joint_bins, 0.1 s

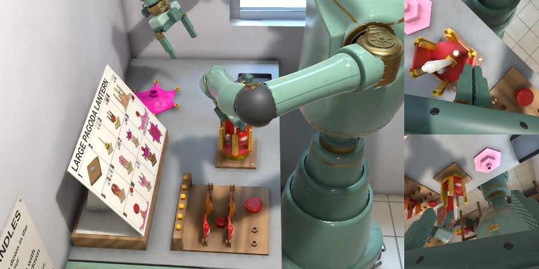R joints 96 30 -99 67 -96 118 30, 482 -170 296, -45 28 -85, -55 -84 2, 110. L joints 95 26 -118 106 127 -70 109, 331 73 161, -34 -15 -93, -35 94 -3, 2. Torso joints 421. Base. Camera 474 1182 1220, -2 -72 -70, -100 7 -5

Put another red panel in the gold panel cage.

128 128 128 128 128 128 128 255 124 127 127 125 125 130 126 0 128 128 128 128
